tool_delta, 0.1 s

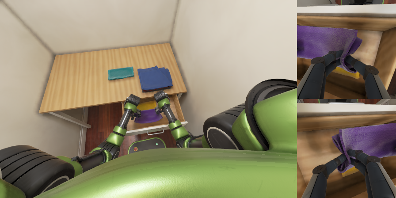R 92 892 308, -26 95 -17, -95 -28 -11, 2, tips 0 -9 145, 12 11 146, -12 9 146. L -101 892 277, 30 95 -9, -94 28 -19, 2, tips 0 5 144, 12 -14 147, -12 -14 147. Base. Head -12 64. Camera 1712, 0 90 44, 100 0 0

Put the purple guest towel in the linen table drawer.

R502480536502507501498t500511495i500490496m500491496 L503503541499506498498t500489495i500510496m500510496 B500500500
